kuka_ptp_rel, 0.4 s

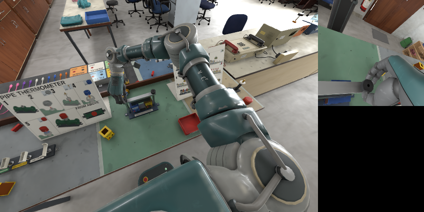R joints 96 15 -118 65 -36 81 67, 526 8 170, 0 1 -100, -85 52 0, 21, tips 16 28 124, 23 65 125, 6 63 125, -10 41 58, -21 41 53. Torso joints 800. Base. Head -24 57. Camera 119 -30 657, 49 -22 -84, -41 -91 0

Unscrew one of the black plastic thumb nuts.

PTP_REL {A1 -0.65, A2 -11.18, A3 -0.89, A4 -7.13, A5 -14.18, A6 18.32, A7 -34.81}
GRIP(6.3)
SET_ring({ring_x -0.4, ring_y 0.8, ring_z -1.0})
